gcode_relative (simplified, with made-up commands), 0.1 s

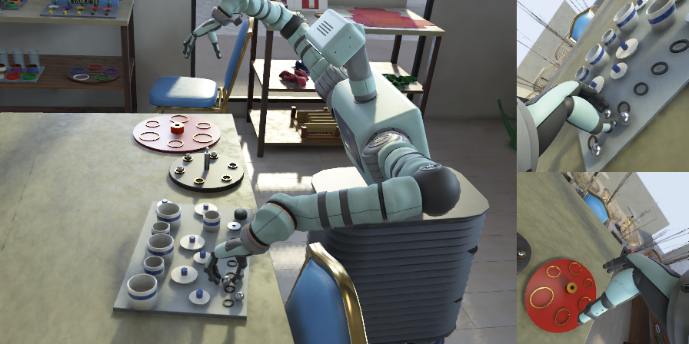R 555 -334 274, 0 0 -100, 100 0 0, 81, tips 13 -10 103, 18 89 104, 3 90 105. L 552 424 26, 0 0 -100, -96 27 0, 22, tips 13 -23 104, 18 -58 105, 4 -58 105. Base. Camera 675 1303 765, -17 -86 -48, -99 16 7

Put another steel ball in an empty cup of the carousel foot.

T2 G91 G1 X0.0 Y0.0 Z0.0 A0.0 B0.0 C0.0 S16.3
T2 M100 (middle) 0.0 1.9 0.1
